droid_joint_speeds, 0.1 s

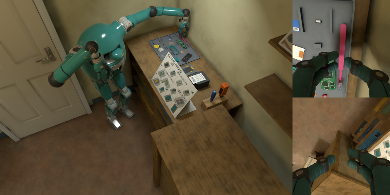R joints 102 79 -41 111 109 -113 -42, 391 -256 1236, 26 2 -97, -23 97 -4, 22, tips 0 -20 145, 12 19 146, -12 19 147. L joints -7 82 18 58 -96 88 30, 236 764 882, 0 -1 -100, 39 92 -1, 9, tips 0 14 145, 12 -13 146, -12 -13 147. Torso joints 475. Base. Camera 1195 -707 2275, -42 40 -82, 73 69 -3

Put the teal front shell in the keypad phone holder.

[-0.02, 0.00, -0.01, 0.00, -0.01, 0.01, -0.01, 0.82, 0.000, 0.000, 0.000, 0.000, 0.000, 0.000, 0.000, 0.000, 0.000, -0.08, 0.15, -0.25, -0.02, 0.29, -0.18, 0.02, 0.92, 0.000, 0.000, 0.000, 0.000, 0.000, 0.000, 0.000, 0.000, 0.000, 0.004, 0.000, 0.000, 0.00]
